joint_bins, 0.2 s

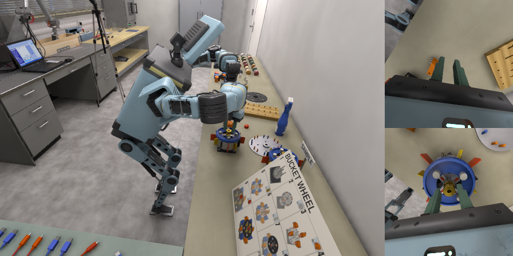R joints -30 133 65 123 106 -77 -167, 425 -203 118, -1 -1 -100, 83 -55 0, 36. L joints 137 28 -95 109 104 -87 17, 451 83 146, 0 0 -100, 90 44 0, 21. Torso joints 357. Base. Camera 227 -1066 708, 0 82 -57, 100 2 3

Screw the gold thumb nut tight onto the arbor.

128 128 128 128 128 128 128 0 128 128 128 128 128 128 128 49 128 128 128 128
